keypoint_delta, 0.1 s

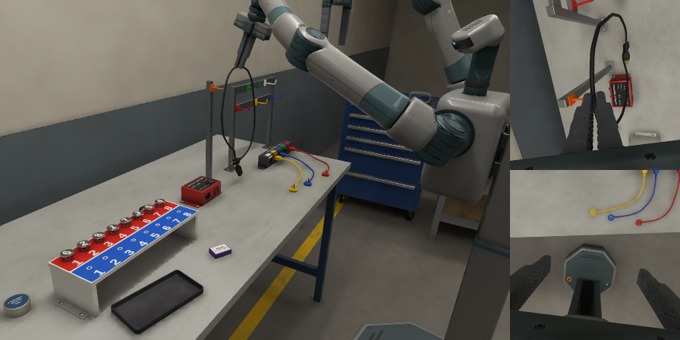R 275 72 1407, 0 100 0, 61 0 79, 128. L -47 169 1450, -30 94 17, 83 35 -44, 6. Camera 662, 2 37 93, 100 -5 0

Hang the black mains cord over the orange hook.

R500500500500500501500500501 L473515516477492511489493505
